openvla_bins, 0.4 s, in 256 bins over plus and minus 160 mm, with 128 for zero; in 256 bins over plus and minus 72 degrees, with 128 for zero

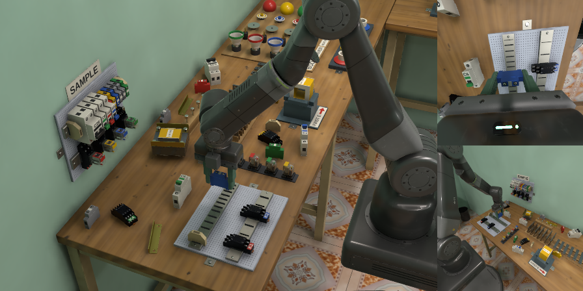R 4 89 1429, 4 77 64, 91 23 -33, 51. Base. Camera 1058, -3 -78 -63

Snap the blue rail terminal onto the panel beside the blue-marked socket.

130 145 143 128 128 128 94 128 128 128
